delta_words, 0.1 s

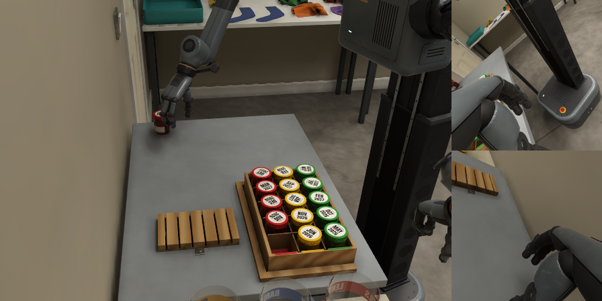R -146 672 1265, 1 100 -1, -61 0 -79, 63, tips 16 7 124, 27 86 125, 6 86 125, -13 40 66. L 443 665 698, 0 100 0, 13 0 -99, 60, tips 16 -8 124, 27 -85 125, 6 -85 125, -13 -40 67. Camera 793, 0 53 85, 100 0 0

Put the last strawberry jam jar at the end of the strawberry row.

R left 29 down 1 away 46 tipaway 0 open 1t500500500i500500500m500500500r500500500 L right 0 open 1t500500500i500500500m500500500r500500500
